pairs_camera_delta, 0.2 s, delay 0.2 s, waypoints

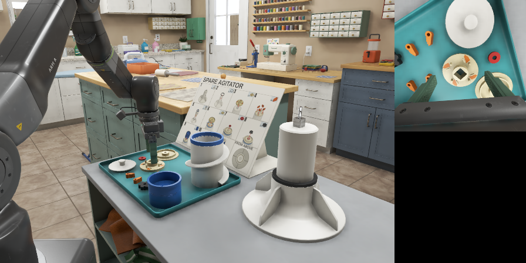R -154 76 1015, 3 95 31, -28 -29 91, 96. Base. Camera 437, -2 -95 -31

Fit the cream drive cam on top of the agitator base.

position x=+0 y=+21 z=+7 rotation rx=+0.1 ry=+0.9 rz=-0.4 | base forward=+0 left=+0 turn_left=+0.0
